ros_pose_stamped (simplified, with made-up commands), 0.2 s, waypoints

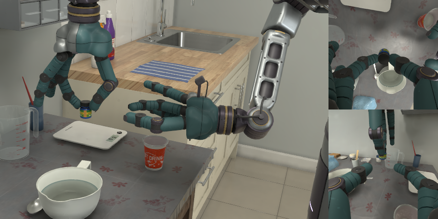R 675 -199 205, 96 29 0, 29 -96 0, 57, tips 0 -44 232, 37 164 206, 0 41 235, -37 164 206. L 814 -152 228, 3 -8 -100, -99 -15 -1, 23, tips 0 28 230, 37 -125 232, 0 -23 234, -37 -125 232. Camera 225 861 641, 31 -89 -34, -93 -35 7
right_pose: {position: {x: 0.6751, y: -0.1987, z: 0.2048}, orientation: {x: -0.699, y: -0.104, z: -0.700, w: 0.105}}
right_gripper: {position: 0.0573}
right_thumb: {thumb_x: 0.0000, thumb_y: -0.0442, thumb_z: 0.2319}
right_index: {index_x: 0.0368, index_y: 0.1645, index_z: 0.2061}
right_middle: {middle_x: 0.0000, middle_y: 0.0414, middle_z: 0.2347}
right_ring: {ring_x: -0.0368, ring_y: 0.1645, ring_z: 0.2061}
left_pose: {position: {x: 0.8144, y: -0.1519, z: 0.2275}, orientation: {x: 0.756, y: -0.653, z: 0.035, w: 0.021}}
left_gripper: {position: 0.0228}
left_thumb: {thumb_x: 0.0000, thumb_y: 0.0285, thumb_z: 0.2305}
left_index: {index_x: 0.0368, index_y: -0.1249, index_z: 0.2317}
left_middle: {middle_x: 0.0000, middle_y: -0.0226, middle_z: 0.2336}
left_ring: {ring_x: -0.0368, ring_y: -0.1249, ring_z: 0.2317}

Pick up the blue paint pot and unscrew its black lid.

right_pose: {position: {x: 0.6856, y: -0.1953, z: 0.2020}, orientation: {x: -0.700, y: -0.104, z: -0.699, w: 0.104}}
right_gripper: {position: 0.0580}
right_thumb: {thumb_x: 0.0000, thumb_y: -0.0447, thumb_z: 0.2318}
right_index: {index_x: 0.0369, index_y: 0.1647, index_z: 0.2063}
right_middle: {middle_x: 0.0000, middle_y: 0.0419, middle_z: 0.2348}
right_ring: {ring_x: -0.0369, ring_y: 0.1647, ring_z: 0.2063}
left_pose: {position: {x: 0.8019, y: -0.1560, z: 0.2350}, orientation: {x: 0.703, y: -0.711, z: 0.027, w: 0.023}}
left_gripper: {position: 0.0080}
left_thumb: {thumb_x: 0.0000, thumb_y: 0.0047, thumb_z: 0.2206}
left_index: {index_x: 0.0369, index_y: -0.1250, index_z: 0.2316}
left_middle: {middle_x: 0.0000, middle_y: 0.0146, middle_z: 0.2156}
left_ring: {ring_x: -0.0369, ring_y: -0.1250, ring_z: 0.2316}
